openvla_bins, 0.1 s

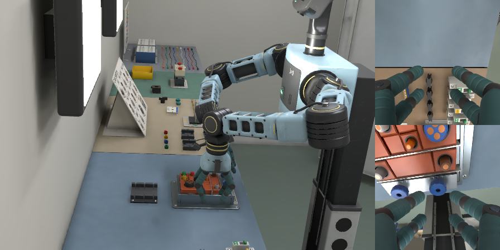R 145 152 1700, 36 88 30, 10 -36 93, 32, tips 18 -24 131, 19 24 131, -19 24 131, -19 -24 131. L 72 196 1367, -6 93 36, 100 4 7, 37, tips 19 27 131, 19 -26 131, -19 -27 131, -19 26 131. Base. Camera 1722, 6 -93 -36

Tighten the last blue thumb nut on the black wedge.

128 128 129 129 115 123 73 128 128 128 128 128 128 128 128 128 128 128 128 128 128 128 128 128 128 85 128 128 128 128 128 128 128 128 128 128 128 128 128 128 128
